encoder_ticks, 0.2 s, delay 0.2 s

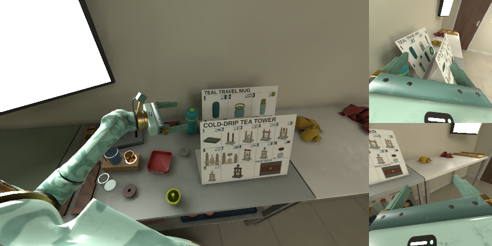R joints -46 58 -23 104 59 77 116, 249 -439 111, 99 -14 -7, -12 -97 21, 110. L joints 1 35 -1 124 90 -49 150, 464 192 312, 69 -71 -18, -73 -67 -13, 106. Torso joints 428. Base. Head 22 46. Camera 113 30 666, 65 26 -72, 37 -93 0
1530,2713,1783,3226,2720,2919,3363,110,2063,2441,2039,3453,3067,1485,3760,106,428,0,0,2048,2295,2569

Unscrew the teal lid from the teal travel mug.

1530,2713,1782,3225,2720,2919,3364,110,2142,2372,2010,3253,3011,1517,3723,99,428,0,0,2048,2294,2569
